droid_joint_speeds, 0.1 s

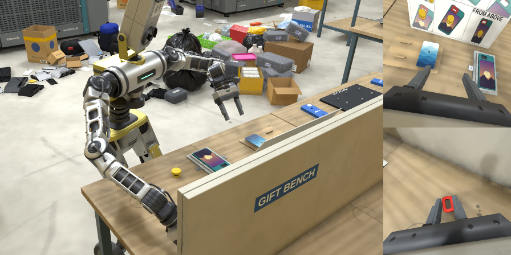R joints 58 44 -46 42 -90 54 -47, 656 -416 22, 61 31 -73, 46 -89 1, 26. L joints 46 63 -43 136 -127 79 44, 433 199 137, 61 -20 -77, -31 -95 0, 77. Torso joints 372. Base. Camera 1083 -1150 929, -47 73 -50, 83 55 2

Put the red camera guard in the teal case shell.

[0.07, 0.15, -0.04, 0.31, -0.04, 0.14, 0.20, 0.84, -0.01, 0.01, 0.00, 0.01, 0.00, -0.01, 0.00, 0.30, 0.000, 0.000, 0.000, 0.00]
